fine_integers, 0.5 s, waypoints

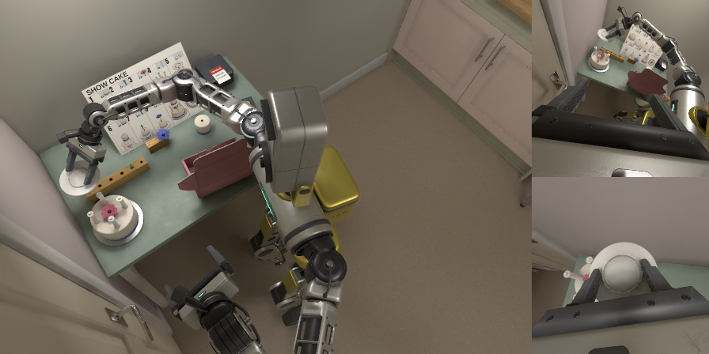R 600 -366 218, 59 38 -71, 54 -84 0, 70. L 347 139 496, 17 -80 -57, -92 -33 19, 110. Base. Camera 293 392 1360, -18 -41 -89, -93 38 2
59968,-36572,21838,-26102,-7763,-10784,6984,34668,13901,49612,19598,-12377,8456,11000,0,0,0

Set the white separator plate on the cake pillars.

57602,-30747,20749,-26001,-7769,-10745,6768,34667,13903,49610,19593,-12374,8459,11000,-1,-5,0
